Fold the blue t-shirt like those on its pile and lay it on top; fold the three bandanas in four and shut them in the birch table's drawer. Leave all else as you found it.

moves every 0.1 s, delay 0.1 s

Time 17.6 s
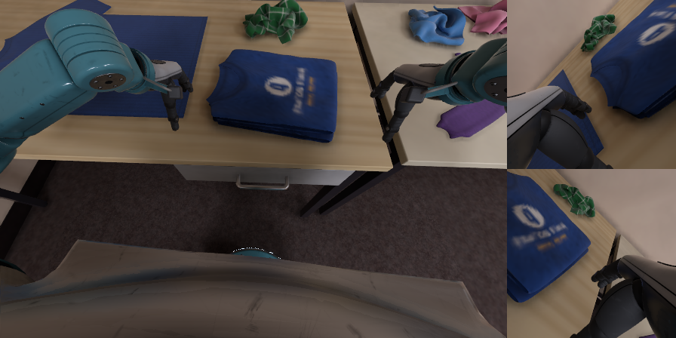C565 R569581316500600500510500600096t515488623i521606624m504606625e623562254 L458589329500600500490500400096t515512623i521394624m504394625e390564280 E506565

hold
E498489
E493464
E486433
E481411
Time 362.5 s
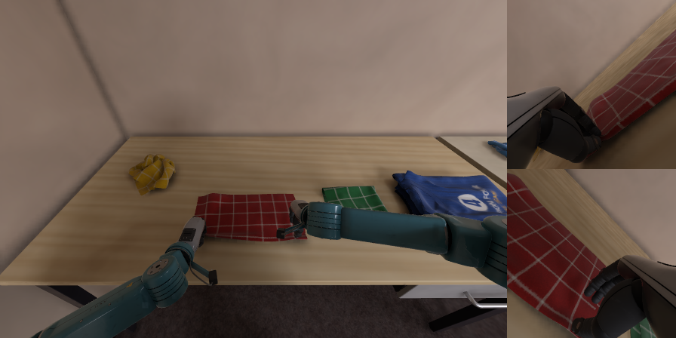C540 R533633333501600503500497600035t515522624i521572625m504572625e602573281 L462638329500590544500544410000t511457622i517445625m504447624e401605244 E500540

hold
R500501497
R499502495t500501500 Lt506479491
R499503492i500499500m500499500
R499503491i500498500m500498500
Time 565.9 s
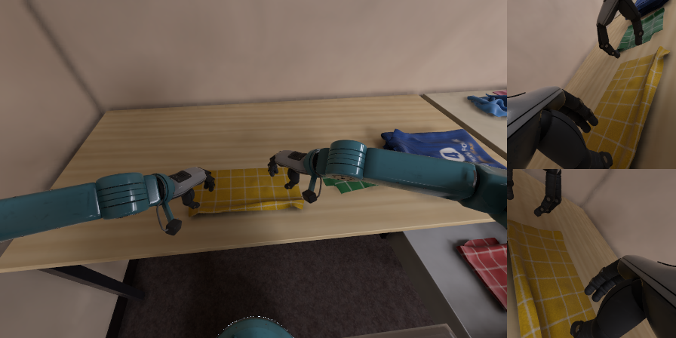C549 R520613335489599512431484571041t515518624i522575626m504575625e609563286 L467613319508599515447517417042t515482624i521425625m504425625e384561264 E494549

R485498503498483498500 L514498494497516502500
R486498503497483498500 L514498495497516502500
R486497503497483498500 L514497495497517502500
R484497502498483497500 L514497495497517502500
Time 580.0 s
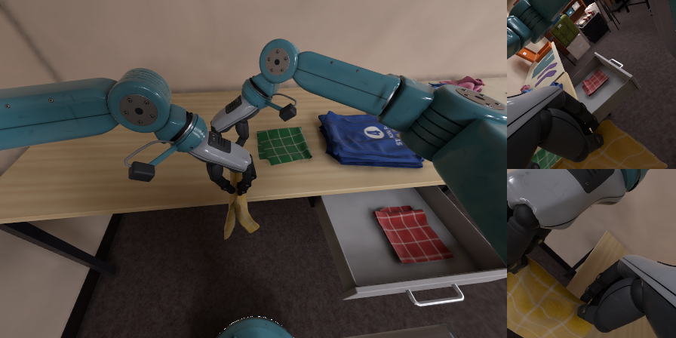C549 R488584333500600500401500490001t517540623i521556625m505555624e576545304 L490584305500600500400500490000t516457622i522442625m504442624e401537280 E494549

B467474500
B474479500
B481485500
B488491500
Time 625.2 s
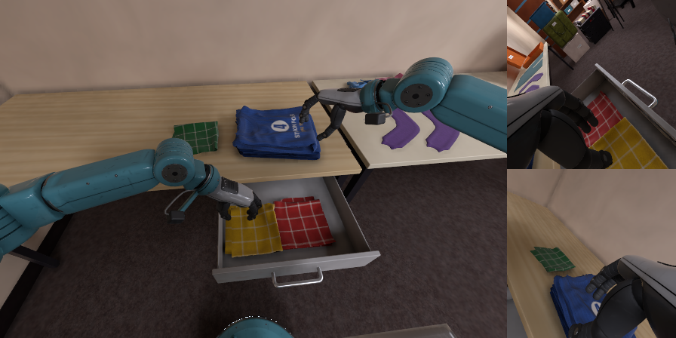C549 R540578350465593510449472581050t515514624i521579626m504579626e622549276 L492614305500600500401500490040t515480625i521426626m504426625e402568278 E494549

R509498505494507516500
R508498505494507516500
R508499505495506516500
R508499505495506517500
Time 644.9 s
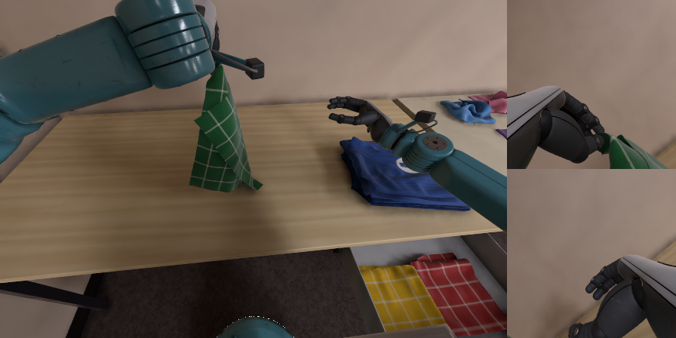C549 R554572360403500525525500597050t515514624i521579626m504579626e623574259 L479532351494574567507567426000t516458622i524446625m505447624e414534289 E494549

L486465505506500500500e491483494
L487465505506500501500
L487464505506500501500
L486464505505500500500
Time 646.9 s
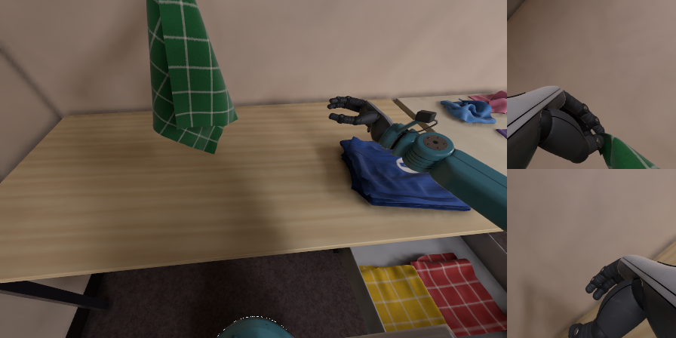C549 R554571360403500525525500597050t515514624i521579626m504579626e623574259 L462489358492557582506582443000t516458622i524447625m505448624e407518283 E494549

hold
hold
hold
hold
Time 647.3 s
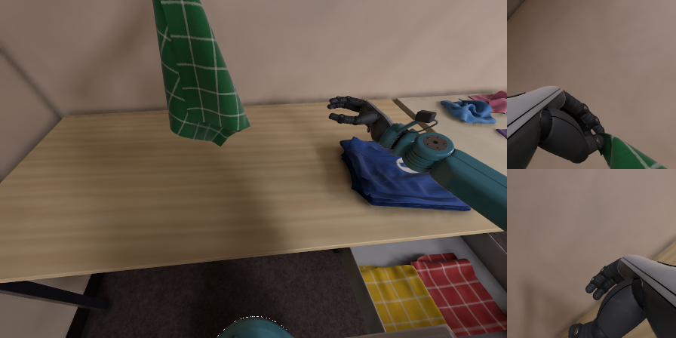C549 R554571360403500525525500597050t515514624i521579626m504579626e623574259 L462489358492557582506582443000t516458622i524447625m505448624e407518283 E494549

hold
hold
hold
hold
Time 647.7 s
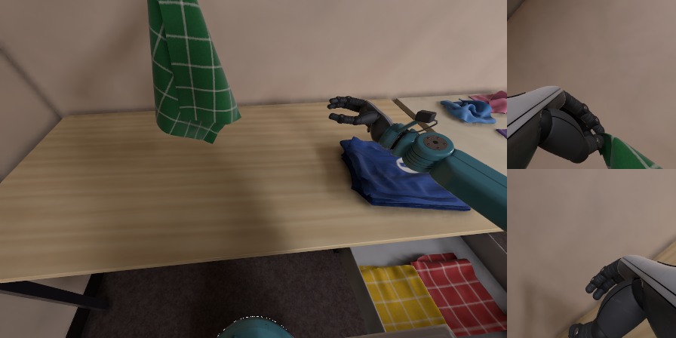C549 R554571360403500525525500597050t515514624i521579626m504579626e623574259 L462489358492557582506582443000t516458622i524447625m505448624e407518283 E494549

hold
hold
hold
hold
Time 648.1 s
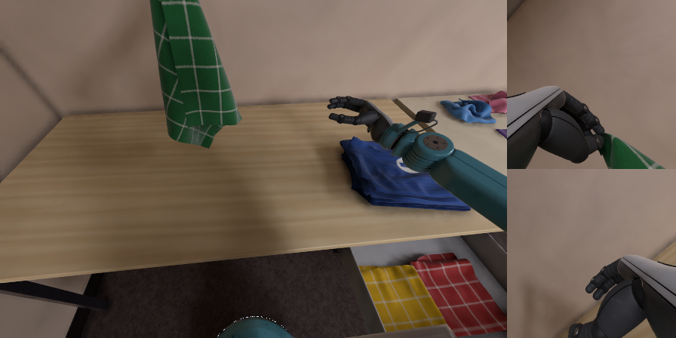C549 R554571360403500525525500597050t515514624i521579626m504579626e623574259 L462489358492557582506582443000t516458622i524447625m505448624e407518283 E494549

hold
hold
hold
hold
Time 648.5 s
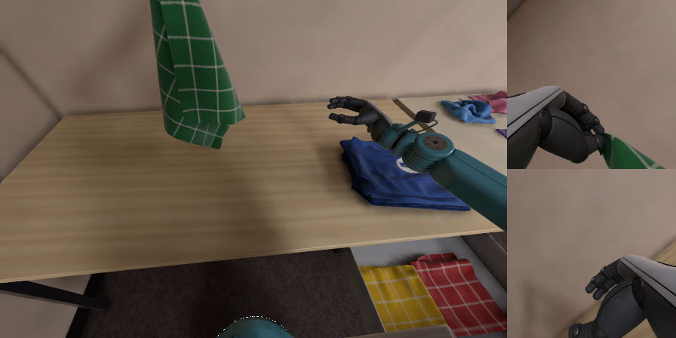C549 R554571360403500525525500597050t515514624i521579626m504579626e623574259 L462489358492557582506582443000t516458622i524447625m505448624e407518283 E494549

hold
hold
hold
hold
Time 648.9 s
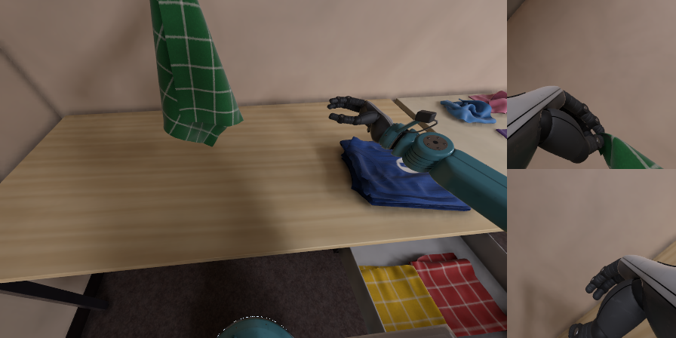C549 R554571360403500525525500597050t515514624i521579626m504579626e623574259 L462489358492557582506582443000t516458622i524447625m505448624e407518283 E494549

hold
hold
hold
hold
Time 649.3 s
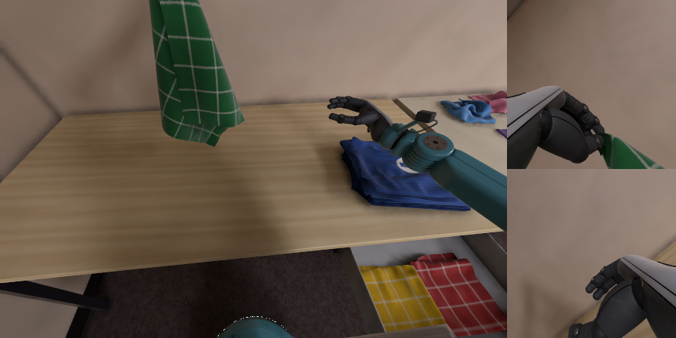C549 R554571360403500525525500597050t515514624i521579626m504579626e623574259 L462489358492557582506582443000t516458622i524447625m505448624e407518283 E494549

hold
hold
hold
hold
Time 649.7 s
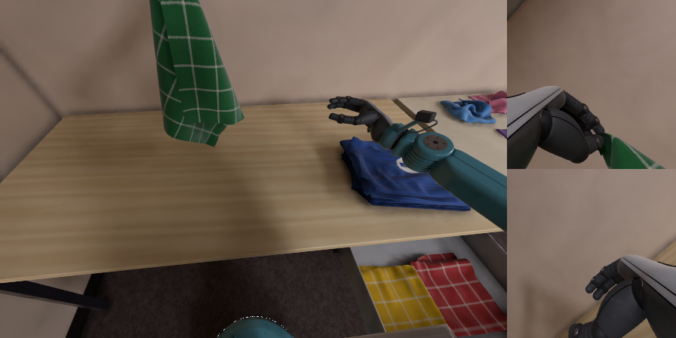C549 R554571360403500525525500597050t515514624i521579626m504579626e623574259 L462489358492557582506582443000t516458622i524447625m505448624e407518283 E494549

hold
R496501499 L499500500500502500500
R492502498 L498500499500505500500
R488502497 L497500499500509500500
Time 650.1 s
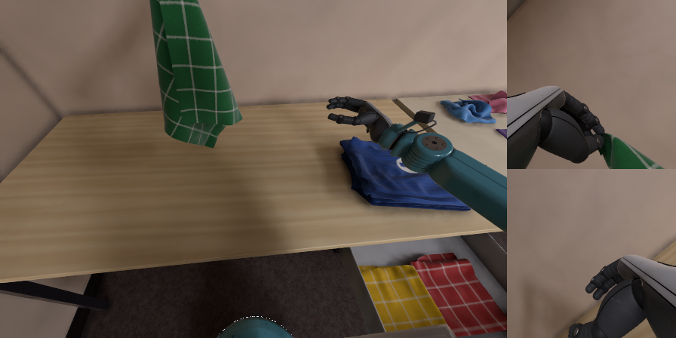C549 R552572359403500525525500597050t515514624i521579626m504579626e623574259 L462489358496557582503582443000t516458622i524447625m505447624e405519282 E494549

R485502496500501500500t500501500 L496500500500511500500
R482503495 L496500500500512500500
R482504495i500499500m500499500 L496499500500512500500
R483503496 L496500500500512500500
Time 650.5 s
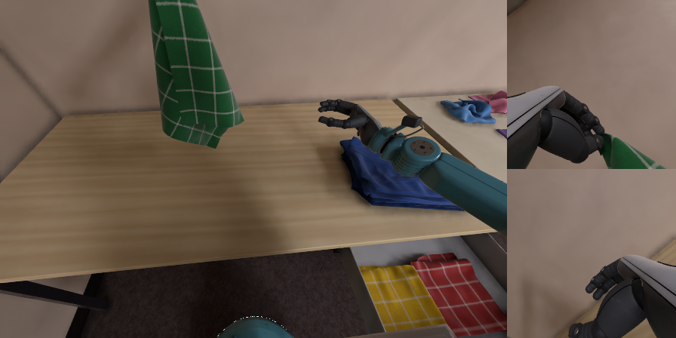C549 R546573358403500525525500597049t515515624i521579626m504579626e623574260 L461489358508557581494582443000t516458622i524447625m505447624e399522280 E494549

R483504496500501500500 L495501500500512500500
R482503495 L495500500500512500500e486505491
R482504495t500501500 L496500500500512499500e487505491
R483504495 L496500500500512499500e489504492
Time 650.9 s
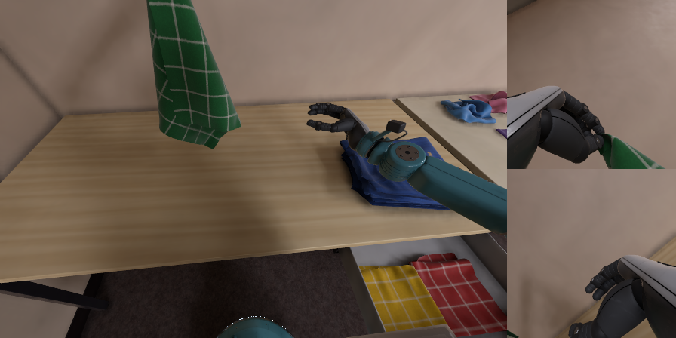C549 R538574356404500526526500596048t515515624i521578626m504578626e622573263 L460489358522557579484582445000t516458622i524447624m505447624e394524276 E494549

R483504496i500499500m500499500 L496500501500512500500
R483503496500501500500 L496499500500512500500
R483503495 L496500500500512500500
R483503495 L495500501500512500500
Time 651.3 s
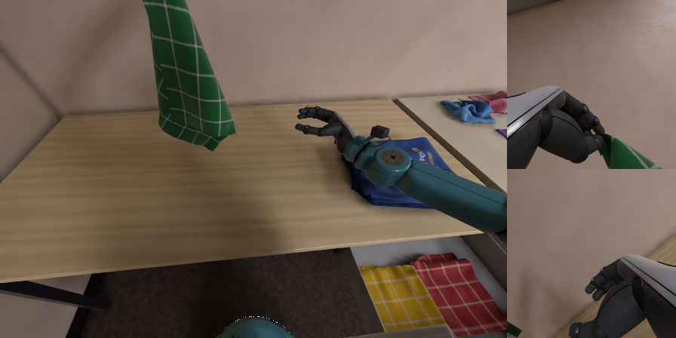C549 R530576354404500527527500596046t515516624i521577626m504577626e620573266 L458489358537558573474582449000t515458622i524447624m505447624e391526274 E494549

R482504495i500499500 L495500501500512500500
R482504496500501500500t500501500 L496500501500512499500
R483504496 L496500501500512499500
R486502496 L497500500500510500500
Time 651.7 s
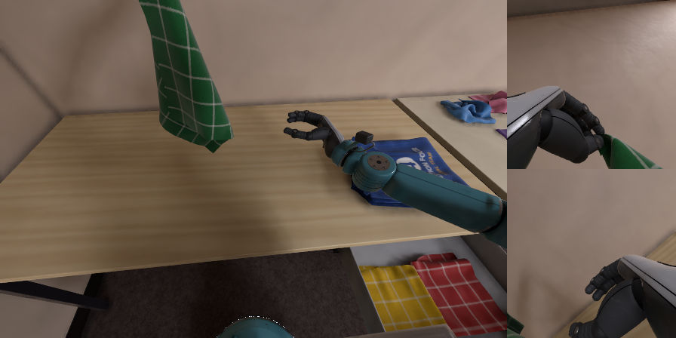C549 R524578352404500528528500596046t515516624i521577626m504577626e617575269 L457489358548557567467582453000t515458622i524447624m505447624e390528273 E494549

R490501497 L498500500500507500500
R495501499 L500500500500504500500
hold
R500500500
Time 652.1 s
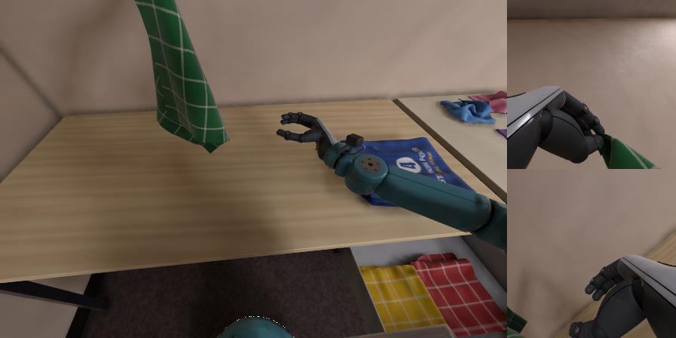C549 R521578351404500528528500596045t515517624i521577626m504577626e616575270 L457489358552557563464582456000t515458622i524447624m505447624e390529274 E494549

hold
hold
hold
hold
